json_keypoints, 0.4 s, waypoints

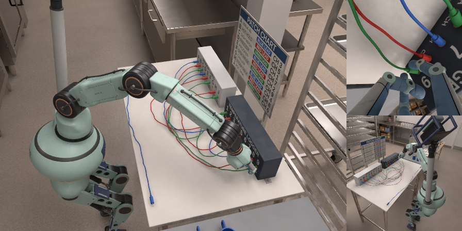R 591 -397 54, 43 0 -90, 90 0 43, 29, tips 0 28 102, 17 9 146, -17 9 147. Base. Camera 131 -1050 1037, 18 71 -68, 97 -24 0
{"arm": {"points": [538.8, -396.1, 161.9, 568.8, -396.7, 43.2, 612.9, -396.6, 64.3], "thumb": [0.0, 28.3, 102.4], "index": [17.1, 9.2, 146.1], "middle": [-17.1, 9.4, 146.6]}, "base": [0.0, 0.0, 0.000]}

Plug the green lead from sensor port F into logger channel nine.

{"arm": {"points": [539.1, -396.5, 161.9, 574.8, -397.0, 45.9, 607.1, -396.9, 61.4], "thumb": [0.0, 28.2, 102.2], "index": [8.2, 4.7, 146.6], "middle": [-8.0, 3.9, 146.8]}, "base": [0.1, 0.0, 0.000]}
